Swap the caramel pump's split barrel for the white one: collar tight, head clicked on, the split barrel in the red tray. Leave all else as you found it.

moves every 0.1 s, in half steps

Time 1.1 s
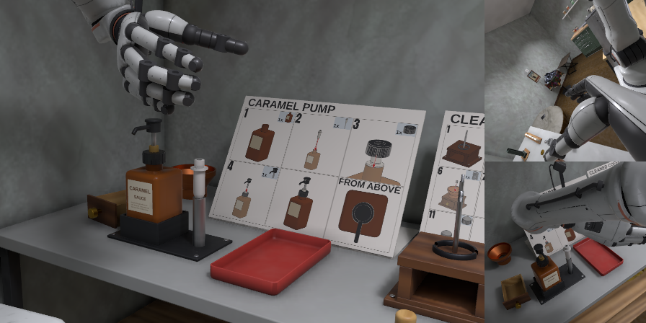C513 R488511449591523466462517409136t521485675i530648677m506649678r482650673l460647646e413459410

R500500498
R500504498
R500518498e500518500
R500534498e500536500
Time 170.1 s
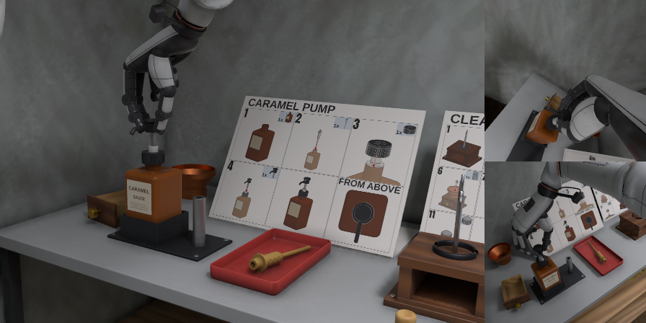C513 R454545519500600501422500562016t521546676i534583677m508586677r485561579l468559572e425480418

R502514500
R500500498t502522493i498492497m500490496
R500498498t501507498i499497499m500496499
Rt500499500i500500499m500500499
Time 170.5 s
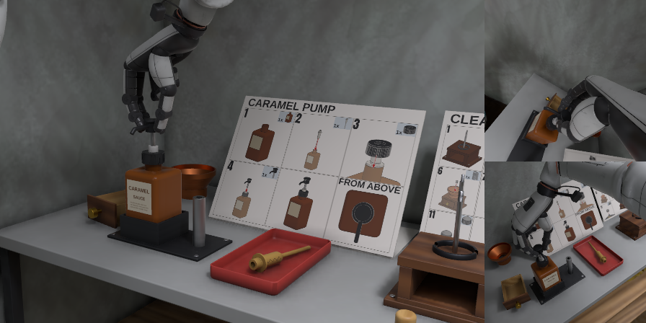C513 R454545519500600500422500562017t521546676i534583677m508587677r485561579l468559572e425480418

Rt500499500i500501500m500501500
Rt500499500i500502500m500502500
Rt500499500i500502500m500502500
Ri500502500m500502500
Rt500499500
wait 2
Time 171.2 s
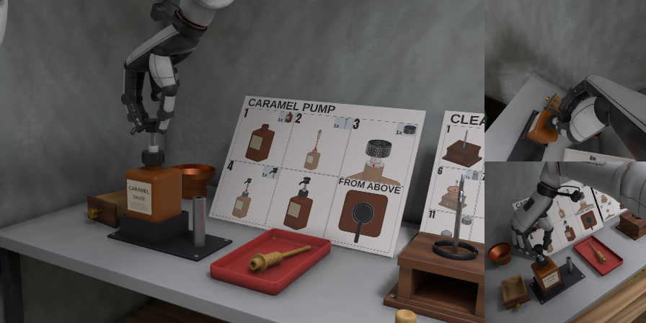C513 R454545519500600500422500562024t521543676i534587677m508590677r485561579l468559572e425480418

Ri500503500r500499502l500499502
Ri500504501m501501501r501497509l501497507
Rt500499501i500504501m501502501r501498506l500498505
Rr500499503l501498508
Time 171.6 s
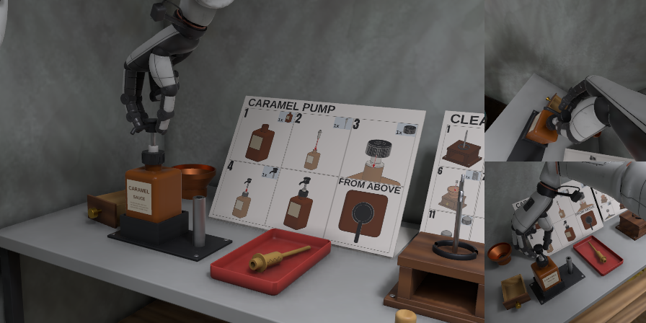C513 R454545519500600500422500562028t521542677i534591678m509591678r486558586l468557578e425480418

Rt500499500r500498505l501499506
Rr500497505l502499504
Rr500499504l501500502
Rr500500502
Rr500501502
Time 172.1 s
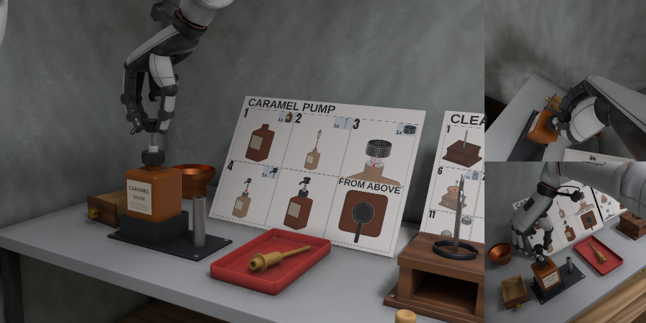C513 R454545519500600500422500562029t521541676i534592678m509592678r486556592l470556584e425480418

Rt500502500i500497500m500497500r500501502
Rt500504500i500495500m500495500
Ri500495500m500495500
Rt500503500
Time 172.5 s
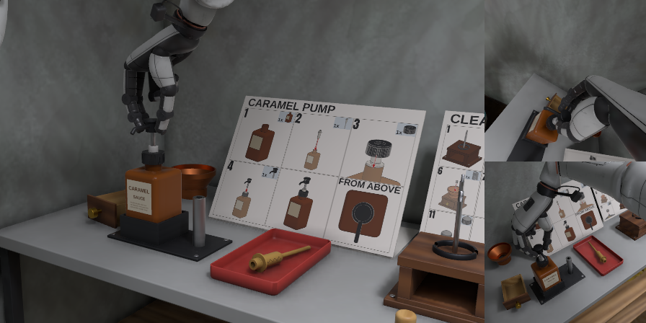C513 R454545519500600500422500562022t521544676i534587678m509588678r486557594l470556584e425480418

Rt501500500i500501500m500500499r500500499
R500496498l500500499
Rr500500498
R498496498t500501500i500499500m500498500l501500499
R498496498l501500499
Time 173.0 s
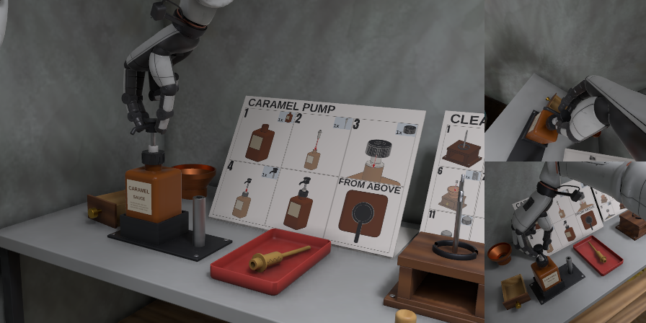C513 R454545519500600500422500562023t522543677i534587678m509588678r486557592l470556583e425480418

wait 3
Rt500501500m500499500
Rt500501500m500501500
Rt500499500i500501500
Rt500498500i500502500m500502500
Rt500497500i500503500m500503500
Rt500495500i500506500m500505500r500500501
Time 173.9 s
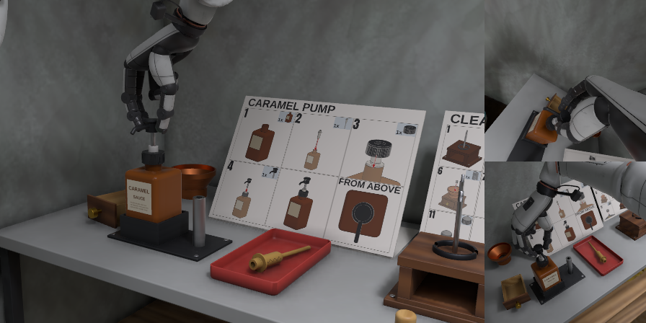C513 R454545519500600500422500562028t521540677i534589678m509591678r486557592l470556583e425480418

Rt500491500i500511500m500509500l500500501
Rt500487500i500515500m500513500r500500502
Rt500491500l500500501
Rl500500501
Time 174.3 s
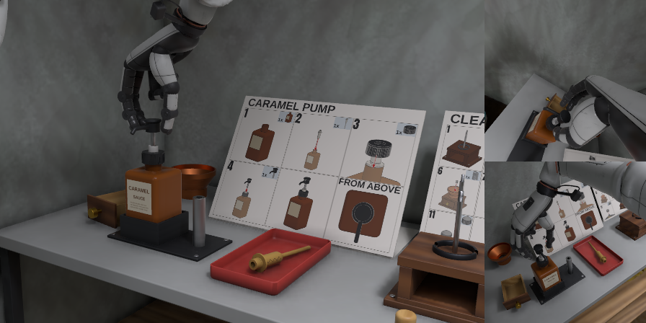C513 R454545519500600500422500562055t521528677i534605678m509605678r486557593l470556584e425480418

hold
hold
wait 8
R500486498
R498466498502500498500
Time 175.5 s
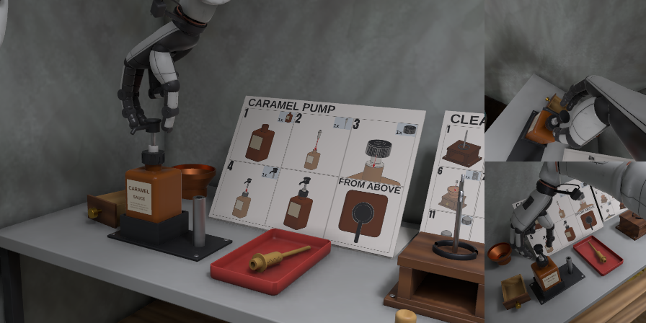C513 R454543519500600500422500562056t521527677i534605678m509605678r486557594l470556584e425480418

R497450493505500497500
R492442488505498495500
R486446478510498494500
R477458464515496489500
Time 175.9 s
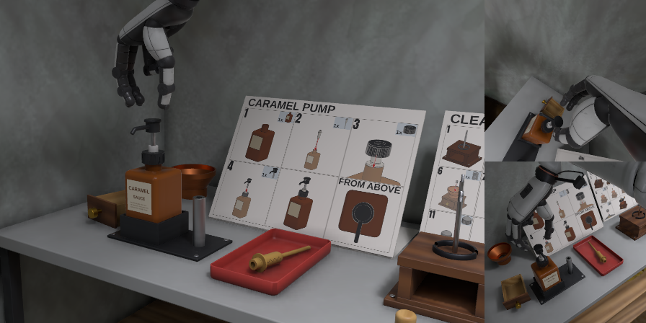C513 R453533517503600505421500562056t521527677i534605678m509605678r486557594l470556584e422478414

R469464448520494486500
R460466440524492485500
R460470434524492483500
R458470431522494482500
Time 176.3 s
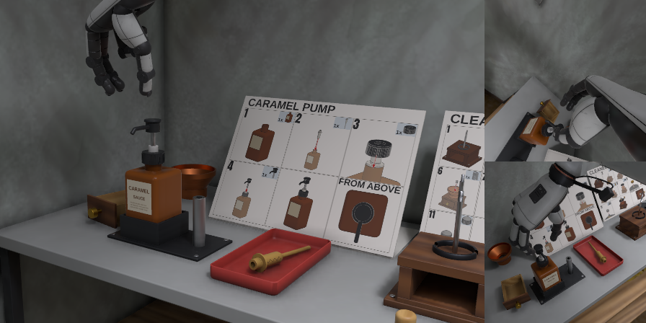C513 R446526506515596523418499557056t521527677i534605678m509605678r486557594l470556584e408475393

R461472438520494484500
R470478452515494489500
R482486469510496494500
R493494486
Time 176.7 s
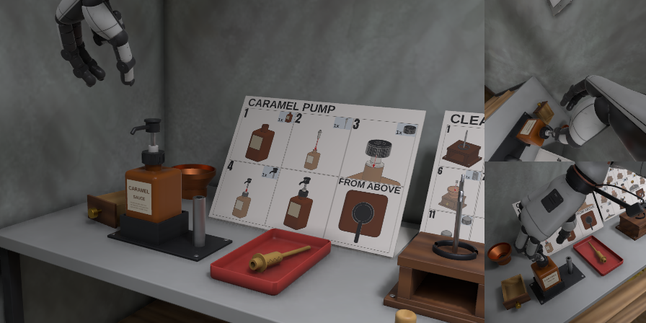C513 R439521496523590536416500554056t521527677i534605678m509605678r486557594l470556584e396477377

R500500498498500500500
hold
hold
hold
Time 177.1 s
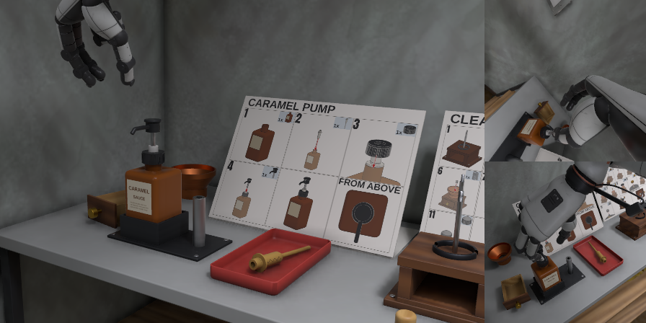C513 R439521496523591535416500554056t521527677i534605678m509605678r486557594l470556584e396477377

hold
hold
hold
hold
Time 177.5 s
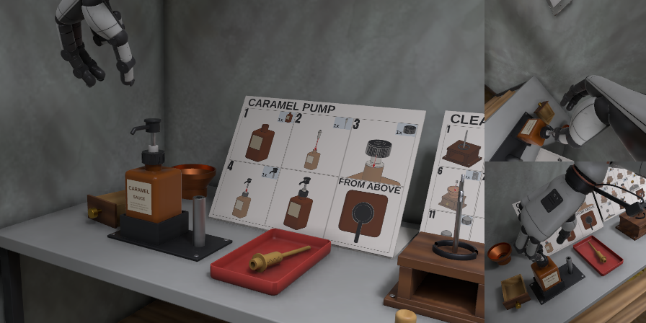C513 R439521496523591535416500554056t521527677i534605678m509605678r486557594l470556584e396477377

hold
hold
hold
hold
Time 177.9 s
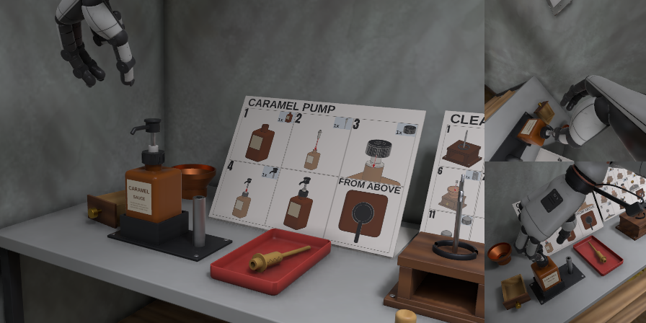C513 R439521496523591535416500554056t521527677i534605678m509605678r486557594l470556584e396477377

done
